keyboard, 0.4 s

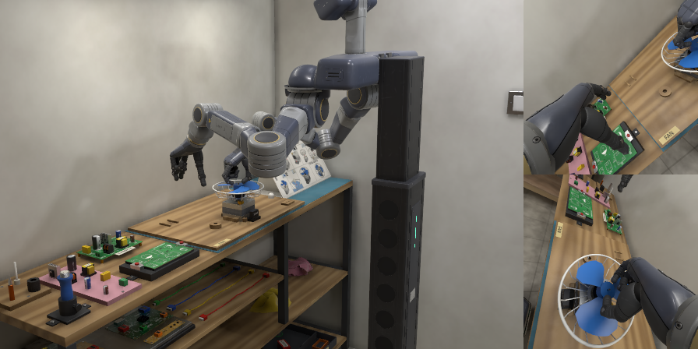R -93 524 1950, 0 100 0, -89 0 -46, 16, tips 18 25 110, 16 69 111, 6 44 74, -10 41 66, -22 39 60. L -221 436 1690, 0 100 0, 71 0 -71, 96, tips 15 12 123, 24 -106 124, 6 -106 125, -10 -40 66, -21 -39 59. Base. Camera 1476, 0 24 97, 100 2 0

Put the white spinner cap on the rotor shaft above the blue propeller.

R> d1 r20 s1 x1 thumb 0 9 -4 index 2 -9 -3 L> d1
